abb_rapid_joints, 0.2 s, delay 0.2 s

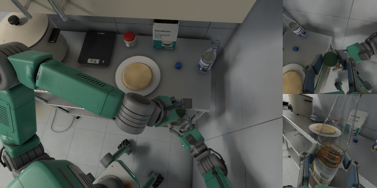R joints 138 8 18 112 -80 55 -157, 517 -12 65, 26 95 -18, 96 -26 0, 55. L joints 142 14 68 98 105 55 58, 517 -20 202, 58 -27 -77, -43 -90 0, 36. Torso joints 76. Camera 360 -57 736, 19 30 -93, 70 -71 -9
T_ROB_R: MoveAbsJ [137.7,7.8,17.9,112.2,-79.9,54.8,-157.1], vmax, fine, tool0;
T_ROB_R: g_MoveTo 55.4;
T_ROB_L: MoveAbsJ [141.9,13.8,68.0,98.4,105.5,54.5,58.0], vmax, fine, tool0;
T_ROB_L: g_MoveTo 35.8;
Set_torso [75.8];

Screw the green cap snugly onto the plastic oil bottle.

T_ROB_R: g_MoveTo 50.2;
T_ROB_L: MoveAbsJ [141.9,13.8,67.9,98.5,105.4,54.4,58.1], vmax, fine, tool0;
T_ROB_L: g_MoveTo 48.9;
